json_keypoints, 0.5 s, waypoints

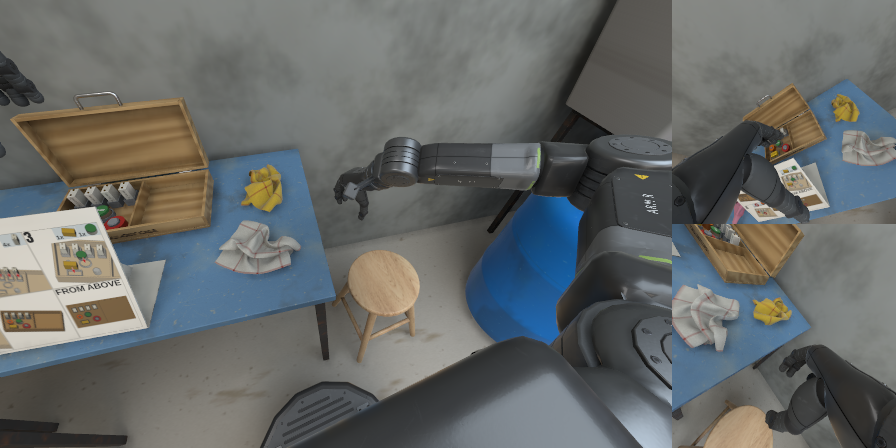R 482 -245 150, 0 0 -100, 96 28 1, 59, tips 15 10 124, 24 84 126, 6 84 125, -10 40 66, -21 40 59. L 453 193 497, 0 0 -100, -100 0 0, 96, tips 15 12 123, 21 -106 124, 4 -106 125, -13 -107 122, -28 -104 102. Base. Head -22 50. Camera 65 -34 648, 59 -24 -77, -37 -93 0
{"right": {"points": [481.5, -245.7, 270.1, 444.1, -256.4, 149.9, 519.9, -234.4, 150.3], "thumb": [15.1, 9.7, 124.4], "index": [23.9, 83.7, 125.6], "middle": [6.4, 83.5, 125.2], "ring": [-9.9, 40.5, 66.0], "little": [-21.0, 39.6, 59.4]}, "left": {"points": [452.5, 192.9, 616.9, 394.5, 192.8, 496.9, 510.5, 192.9, 496.9], "thumb": [15.1, 12.0, 123.1], "index": [21.1, -105.7, 124.2], "middle": [4.0, -106.2, 125.3], "ring": [-12.5, -106.9, 121.5], "little": [-28.1, -104.4, 102.2]}, "base": [0.0, 0.0, 0.000], "head": [-0.384, 0.872]}

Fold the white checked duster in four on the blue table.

{"right": {"points": [485.2, -243.0, 269.1, 447.4, -254.1, 149.1, 523.2, -232.1, 149.2], "thumb": [15.1, 9.9, 124.4], "index": [23.9, 83.1, 125.6], "middle": [6.5, 83.9, 125.2], "ring": [-9.9, 40.7, 66.1], "little": [-20.7, 39.6, 59.6]}, "left": {"points": [457.4, 196.4, 614.8, 399.0, 196.0, 495.0, 515.0, 196.0, 494.6]}, "base": [-8.6, -7.2, -0.005]}
